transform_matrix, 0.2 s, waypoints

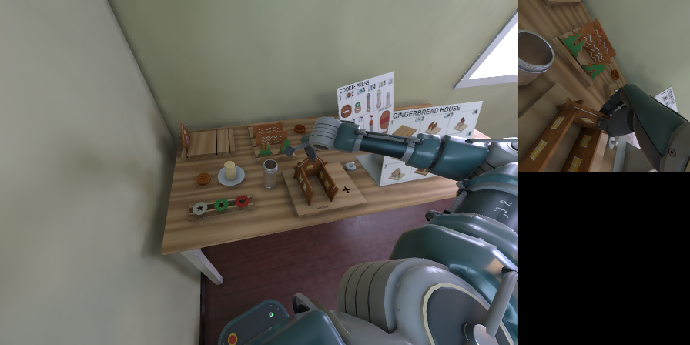R 467 -437 132, -10 -32 -94, 97 -24 -2, 3, tips 13 36 125, 18 54 125, 4 54 126, -10 40 66, -21 39 59. Base. Head -26 49. Camera 122 -40 599, 59 -29 -75, -44 -90 0
matrix: 0.220 0.971 -0.095 0.467 0.916 -0.239 -0.321 -0.437 -0.334 -0.017 -0.942 0.132; gripper: 0.003; thumb: 0.013 0.036 0.125; index: 0.018 0.054 0.125; middle: 0.004 0.054 0.126; ring: -0.010 0.040 0.066; little: -0.021 0.039 0.059
base: 0.000 0.000 0.000
head: -0.458 0.850

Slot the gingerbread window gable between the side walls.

matrix: 0.219 0.971 -0.096 0.467 0.917 -0.239 -0.320 -0.437 -0.334 -0.018 -0.942 0.131; gripper: 0.005; thumb: 0.013 0.035 0.125; index: 0.017 0.055 0.125; middle: 0.004 0.056 0.126; ring: -0.010 0.041 0.066
